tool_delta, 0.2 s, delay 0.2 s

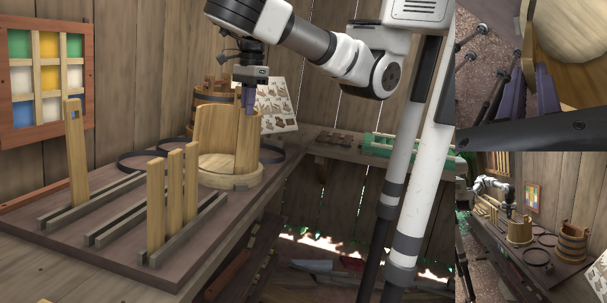R 71 181 1017, 2 100 -6, -49 6 87, 12. Base. Camera 430, 3 29 96, 100 -10 0

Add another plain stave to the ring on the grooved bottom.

R500500510500500500488 B500500500
